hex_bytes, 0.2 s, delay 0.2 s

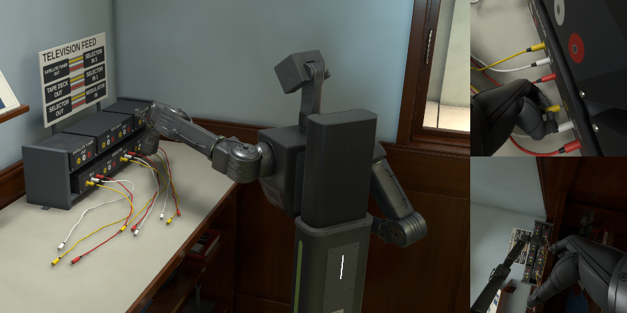R 253 897 2005, -77 -50 -38, -53 18 83, 81, tips 13 -11 103, 18 89 104, 4 90 105, -10 90 102, -23 87 86. L -328 847 2243, -26 64 72, 16 -71 68, 1, tips 14 -28 90, 15 -48 92, 6 -37 56, -8 -35 50, -18 -34 45. Base. Camera 892, 1 36 93, 100 -3 0

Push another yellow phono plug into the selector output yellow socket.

80080080080080080000080080080080080080080080080080080080080080080081080B80F81983C7CAFFF8007F37FF80D80D8008007F67E98007F37F58007F37F5800800800
